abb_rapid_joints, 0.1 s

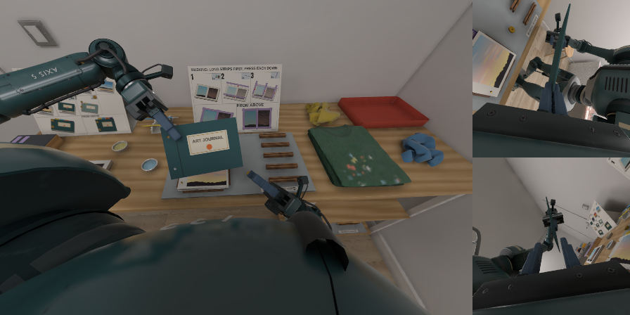R joints 15 23 -54 95 -15 51 105, 333 70 179, 3 84 54, 59 42 -69, 36. L joints 44 88 -39 114 -39 86 -18, 314 274 276, -20 -75 -63, -60 -42 68, 2. Torso joints 393. Base. Head 22 50. Camera 100 29 536, 60 24 -77, 38 -93 0
T_ROB_R: MoveAbsJ [14.7,22.7,-54.4,95.0,-15.3,50.6,105.0], vmax, fine, tool0;
T_ROB_R: g_MoveTo 36.3;
T_ROB_L: MoveAbsJ [43.5,87.9,-38.7,113.8,-39.5,85.5,-17.6], vmax, fine, tool0;
T_ROB_L: g_MoveTo 2.5;
Set_torso [392.8];
Set_base [0.0,0.0,0.0];
Set_head [22.0,50.0];

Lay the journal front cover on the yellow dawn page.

T_ROB_L: MoveAbsJ [42.7,90.1,-39.1,115.7,-37.8,83.9,-18.1], vmax, fine, tool0;
T_ROB_L: g_MoveTo 0.0;
Set_head [22.0,49.9];
